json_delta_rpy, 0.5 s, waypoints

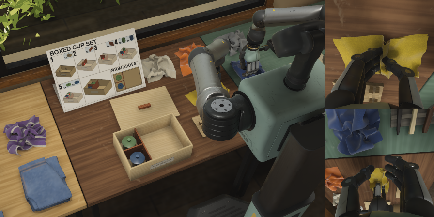R 538 -254 126, 0 0 -100, -100 -1 0, 24, tips 0 -22 145, 23 20 147, 0 20 147, -23 20 147. L 554 -73 20, 0 2 -100, 1 -100 -2, 1, tips 0 14 145, 23 -1 145, 0 -4 148, -23 1 146. Base. Camera -526 773 1554, 55 -30 -78, -42 -90 5

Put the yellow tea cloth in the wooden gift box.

{"right": {"position": {"x": 0.2, "y": 0.2, "z": -0.2}, "rotation": {"roll": 0.0, "pitch": -0.2, "yaw": 0.0}, "grip": 0.20, "thumb": {"thumb_x": 0.0, "thumb_y": -0.3, "thumb_z": -0.1}, "index": {"index_x": 0.0, "index_y": 0.1, "index_z": 0.0}, "middle": {"middle_x": 0.0, "middle_y": -0.1, "middle_z": 0.2}, "ring": {"ring_x": 0.0, "ring_y": 0.1, "ring_z": -0.1}}, "left": {"position": {"x": -0.2, "y": 0.7, "z": 14.9}, "rotation": {"roll": 0.0, "pitch": 0.1, "yaw": 0.0}, "grip": 0.00, "thumb": {"thumb_x": 0.0, "thumb_y": -7.9, "thumb_z": -2.9}, "index": {"index_x": 0.0, "index_y": 1.1, "index_z": -0.5}, "middle": {"middle_x": 0.0, "middle_y": 8.4, "middle_z": -3.8}, "ring": {"ring_x": 0.0, "ring_y": 1.5, "ring_z": -1.1}}, "base": {"forward": 0.0, "left": -0.3, "turn_left": 0.0}}
